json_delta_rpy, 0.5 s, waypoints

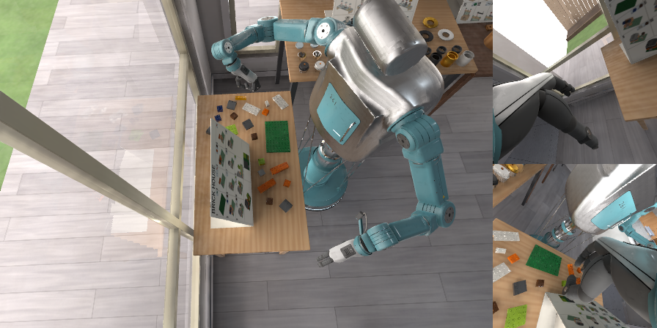R 356 -324 321, 11 9 -99, -68 73 -1, 12, tips 17 28 107, 17 66 108, 6 44 74. L 399 437 282, 0 0 -100, -100 0 0, 96, tips 15 12 123, 21 -106 124, 4 -106 125. Base. Camera 690 363 1332, -15 -34 -93, -89 46 -2

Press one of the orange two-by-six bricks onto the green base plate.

{"right": {"position": {"x": 0.7, "y": 1.8, "z": 0.3}, "rotation": {"roll": -0.2, "pitch": 0.1, "yaw": 0.0}, "thumb": {"thumb_x": 0.0, "thumb_y": 0.4, "thumb_z": -0.5}, "index": {"index_x": 0.0, "index_y": -0.6, "index_z": 0.1}, "middle": {"middle_x": 0.0, "middle_y": 0.0, "middle_z": -0.6}}, "left": {"position": {"x": 0.6, "y": 2.0, "z": -0.6}, "rotation": {"roll": 0.1, "pitch": 0.0, "yaw": 0.0}}, "base": {"forward": 40.2, "left": 87.9, "turn_left": -0.4}}
